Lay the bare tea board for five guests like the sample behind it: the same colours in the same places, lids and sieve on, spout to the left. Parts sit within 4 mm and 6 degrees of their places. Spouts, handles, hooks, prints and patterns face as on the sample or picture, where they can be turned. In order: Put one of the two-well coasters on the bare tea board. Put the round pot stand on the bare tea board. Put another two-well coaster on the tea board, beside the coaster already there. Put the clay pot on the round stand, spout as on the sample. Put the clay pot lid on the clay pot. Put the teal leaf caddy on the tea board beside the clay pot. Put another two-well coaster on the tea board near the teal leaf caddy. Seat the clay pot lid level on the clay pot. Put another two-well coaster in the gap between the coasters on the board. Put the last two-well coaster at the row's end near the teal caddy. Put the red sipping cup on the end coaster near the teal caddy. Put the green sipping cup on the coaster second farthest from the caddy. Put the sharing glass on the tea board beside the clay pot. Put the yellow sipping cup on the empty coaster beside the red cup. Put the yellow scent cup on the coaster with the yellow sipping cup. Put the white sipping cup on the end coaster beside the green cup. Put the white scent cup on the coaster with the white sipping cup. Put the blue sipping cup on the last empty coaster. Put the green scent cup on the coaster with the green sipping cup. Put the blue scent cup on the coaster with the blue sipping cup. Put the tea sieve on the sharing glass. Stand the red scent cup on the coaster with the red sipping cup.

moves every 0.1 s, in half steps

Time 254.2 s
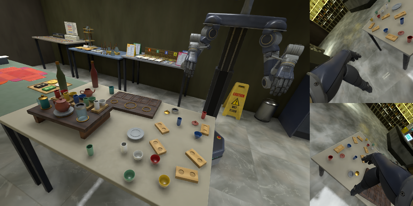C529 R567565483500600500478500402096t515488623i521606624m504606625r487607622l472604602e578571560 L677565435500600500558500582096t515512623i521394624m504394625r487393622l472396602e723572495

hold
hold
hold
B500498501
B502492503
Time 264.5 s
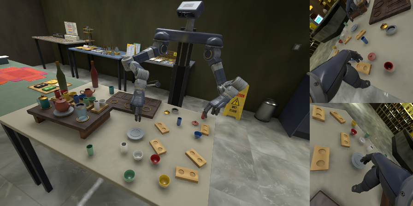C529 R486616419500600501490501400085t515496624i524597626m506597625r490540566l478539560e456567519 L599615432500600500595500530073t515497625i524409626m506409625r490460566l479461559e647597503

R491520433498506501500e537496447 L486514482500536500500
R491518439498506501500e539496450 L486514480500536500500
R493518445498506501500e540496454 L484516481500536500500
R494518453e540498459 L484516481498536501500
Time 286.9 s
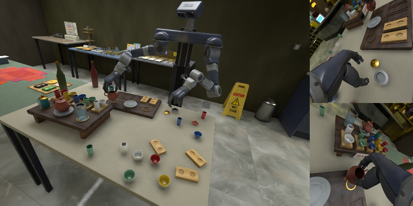C529 R436606471500600500420500440037t515519624i524571626m506572625r490543556l478542550e443562566 L547615456499600500590501544057t515489624i524418625m506417626r490460566l478461560e626603502

R585492488500514500500e498506451 L588502444499468498500
R585492492500512500500e501506448 L588504444499468498500
R584496495500512500500e503508447 L588508444502468499500
R581498498500512500500e506510444 L588512444500468500500
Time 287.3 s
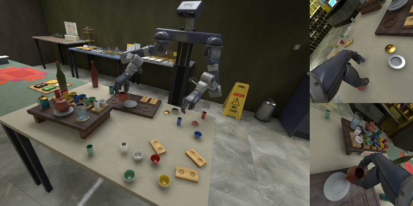C529 R454605469499600500415499448037t515519624i524571626m506572625r490543556l478542550e443563555 L566617443499600500576500565057t515489624i524418625m506417626r490460566l478461560e632605507

R572502502502510499500e506512450 L578518452499470498500
R558504505502508499500e507512458 L564522460499474498500
R540510504e507512474 L543526472500482500500
R525514503500502500500e507510484 L525528486500490500500
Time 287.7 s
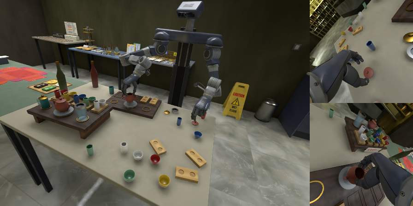C529 R465607469499600500412500452037t515519624i524571626m506572625r490543556l478542550e445566547 L578622436500600501564500577057t515489624i524418625m506417626r490460566l478461560e634606511

R512510502 L509518496
L503506501497498499500
hold
L501498502500500500500
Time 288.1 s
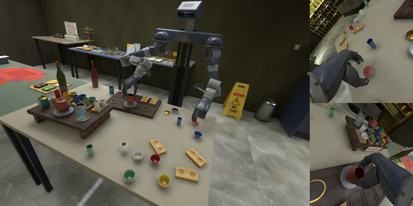C529 R466608469499600500412500453037t515519624i524571626m506572625r490543556l478542550e445567546 L579624435500600500563500578057t515489624i524418625m506417626r490460566l478461560e633607513

hold
Lt500496500i500504500m500505500
R503502501498500501500 Lt500495500i500505500m500506500
R503504501 L501500502t500495500i500505500m500506500
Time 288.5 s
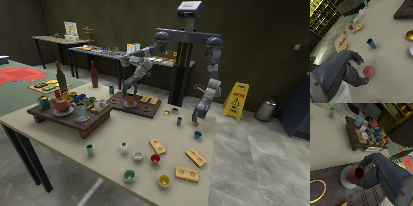C529 R466608469499600500412499453037t515519624i524571626m506572625r490543556l478542550e445567546 L579624435500600500563500578048t515485625i524422626m506422626r490460566l478461560e633607513

R503506503 L501502502t500496500i500505500m500506499
R501508502 Lt500496500i500505500m500506500
R501508502 L501502502t500496500i500506500m500506500
R501506502 Lt500496500i500506500m500505500
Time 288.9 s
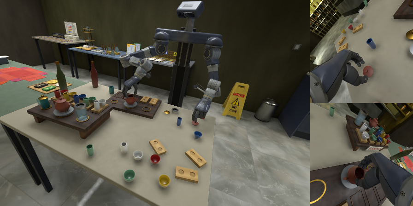C529 R466610469499600500412499453037t515519624i524571626m506572625r490543556l478542550e446568546 L579625435500600500563500578037t515480625i524428626m506430626r490460566l478461560e633607513

L501502502t500496500i500506500m500506500
R503500501 Lt500495500i500506500m500506500
L501502502t500495500i500506500m500506500
L501504502t500495500i500506500m500506500
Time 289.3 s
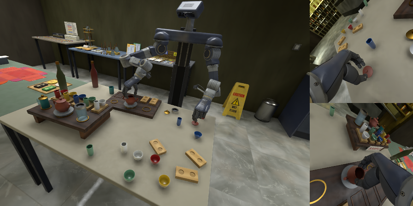C529 R466611469499600500412499453037t515519624i524571626m506572625r490543556l478542550e446568546 L579625435500600500563500578025t515476625i524435626m506436626r490460566l478461560e633607513

L503512501t500495500i500506500m500506500
L503520501t500495500i500506500m500506500
L501520502t500494500i500506500m500506500
L501516502t500494500i500506500m500506500
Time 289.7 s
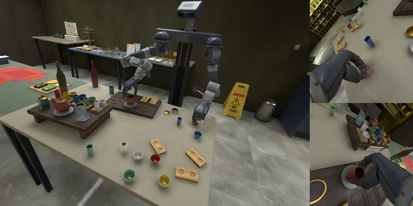C529 R466611469499600500412499453037t515519624i524571626m506572625r490543556l478542550e446568546 L578629435500600500563500578010t515468625i524444626m506445626r490460566l478461560e633608515

Lt500494500i500506500m500506500
Li500505500
Lt500495498i499503498m500502498l501500499
Lt501489496i498504497m500504496r500500498l501499498
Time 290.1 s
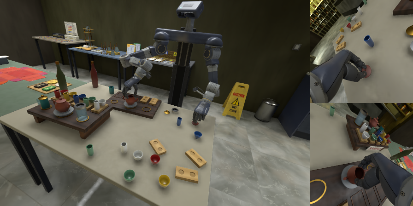C529 R466611469499600500412499453037t515519624i524571626m506572625r490543556l478542550e446568546 L579630435500600500563500578005t515467625i524448626m506447626r490460566l478461560e633608516

Lt501484494i498505497m499506496r500500497l501500497
Lt501490497i499504499m500505498r500500497l501500497
Rt500511498i500494498m499494498 L503494501i499505498r500500497l501500497
Rt500504500i500498500m500498500 L501480502t500492498r500500497
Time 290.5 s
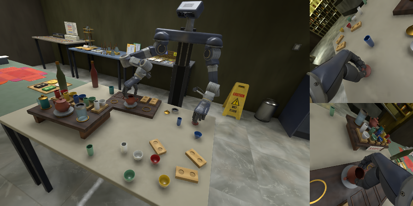C529 R466611469499600500412499453038t515519624i524571626m506572625r490543556l478542550e446568546 L579630435500600500563500578003t516465624i524446626m507447626r490460562l479461556e633608515

Rt500499500i500501500m500501500 L501460502m499505497r500500497l500500498
Rt500498500i500503500m500502500 L501440502
R501494502t500497500i500504500m500503500 L501426502t500491497r500499497l500499498
R501482502t500496500i500504500m500504500 L499420503
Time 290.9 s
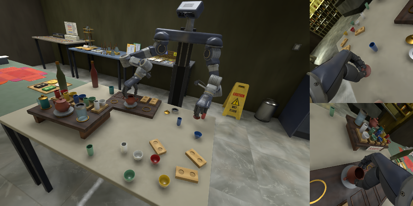C529 R466610469499600500412499453044t515516625i524575626m506575626r490543556l478542550e446568546 L578615435500600500563500578003t516465624i524447625m506448625r490459558l479460553e634605509

R501466502t500496500i500507500m500506500r500498504l500499503 L500418504
R501452502t500498500i500505500r500499504 L501422504m500504498r500499498l500499498
R501446502r500498507l501498506e492472486 L499430503
R500448504502500499500r500500504l501499503e491470488 L501440502
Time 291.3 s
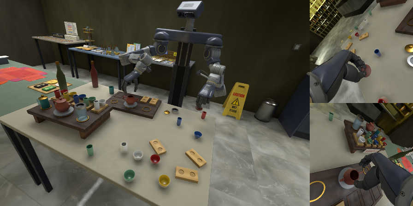C529 R466601469499600499412499453052t515513625i524580626m506580626r490541560l478540554e444564545 L578601435500600500563500578003t516465624i524447625m506447625r490459556l478459551e635599499

R498458505t500501500r500500503e494478491 L501452502r500498499l500499499
R499476503r500500502l500500502 L501474502
Rr500500502 L501492502
R501498502r500500502
Rl501500502
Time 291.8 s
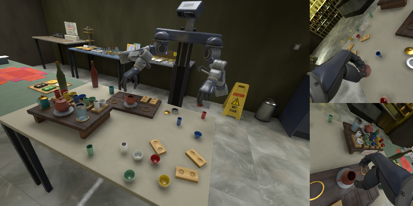C529 R465595469500600500412500453052t515514625i524580626m506580626r490541565l478539558e444561544 L578594436500600500563500578003t516465624i524447625m506447625r490457556l478458550e635596494

Rr500499501 B500500499
B503499492
B508496480
B514493465
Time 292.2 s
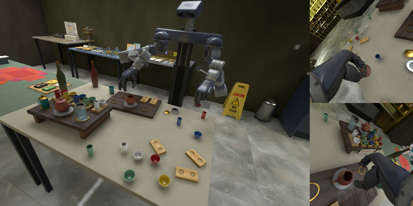C529 R460595472499600500410499457052t515514625i524580626m506580626r490540566l479539559e442561546 L572594434500600500566500575003t516465624i524447625m506447625r490457556l478458550e632596491

B519491452
B523488442
B526486435
B527485431
